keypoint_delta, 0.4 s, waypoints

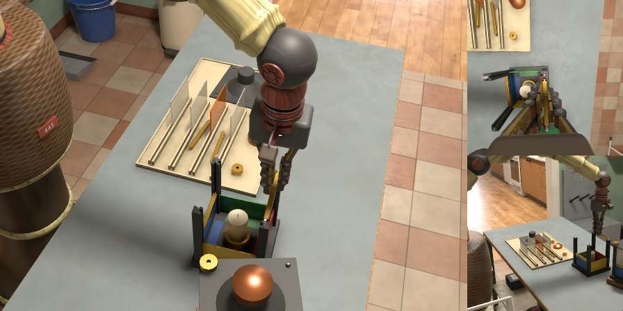R 89 686 596, 3 100 8, 97 -1 -25, 8. Base. Camera 881, 2 72 69, 100 -2 0

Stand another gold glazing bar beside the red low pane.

R502546512504502480489502484 B500500500
